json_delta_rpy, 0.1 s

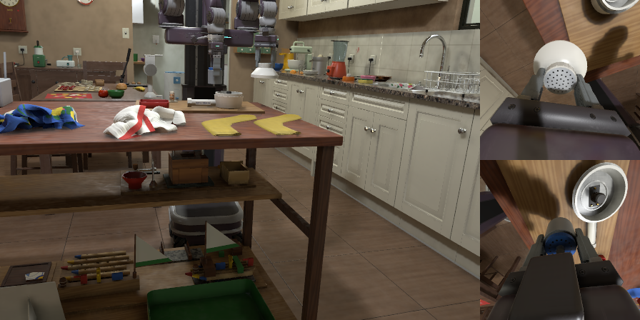R 461 -28 1003, 0 0 -100, 100 0 0, 59. L 442 191 1042, 0 0 -100, -51 -86 0, 57. Base. Camera 2162 -284 1091, -94 21 -26, 21 98 4

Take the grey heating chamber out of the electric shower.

{"right": {"position": {"x": -4.7, "y": -1.9, "z": -17.1}, "grip": 0.52}, "left": {"grip": 0.50}}
